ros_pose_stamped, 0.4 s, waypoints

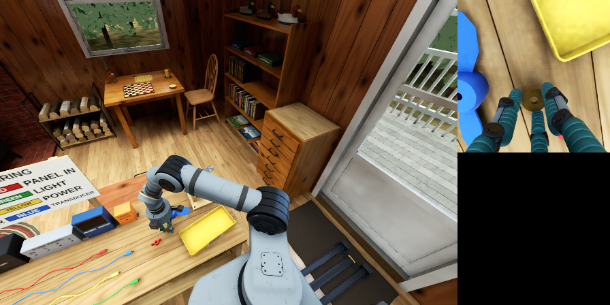R 500 230 39, -1 -1 -100, -88 -48 1, 30. Camera 14 133 930, 65 -32 -69, -44 -90 0
pose: {position: {x: 0.5001, y: 0.2304, z: 0.0387}, orientation: {x: 0.860, y: -0.511, z: -0.001, w: 0.006}}
gripper: {position: 0.0298}

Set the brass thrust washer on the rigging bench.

pose: {position: {x: 0.5014, y: 0.2300, z: 0.0103}, orientation: {x: 0.860, y: -0.511, z: 0.000, w: 0.001}}
gripper: {position: 0.0226}
